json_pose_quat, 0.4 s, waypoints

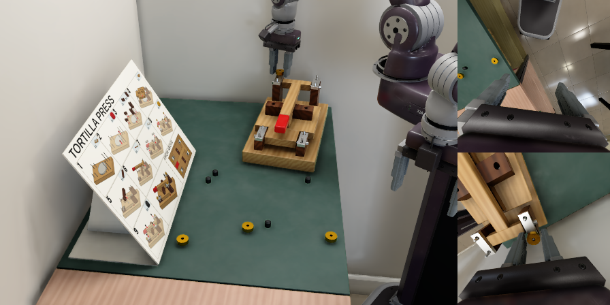R 7 -573 1001, 0 -1 -100, 25 -97 1, 32. L 349 14 1057, 0 0 -100, 0 100 0, 94. Base. Camera 1078 224 1602, -61 -57 -56, -68 73 -1
{"right": {"position": [0.007, -0.573, 1.001], "rotation": [0.004, 0.992, 0.129, 0.001], "gripper": 0.032}, "left": {"position": [0.349, 0.014, 1.057], "rotation": [0.000, 0.000, -1.000, 0.000], "gripper": 0.094}, "base": [0.000, 0.000, 0.000]}

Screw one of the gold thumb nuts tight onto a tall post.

{"right": {"rotation": [0.002, 0.815, 0.580, 0.000]}, "left": {"position": [0.350, 0.014, 1.057]}, "base": [0.000, 0.000, 0.001]}
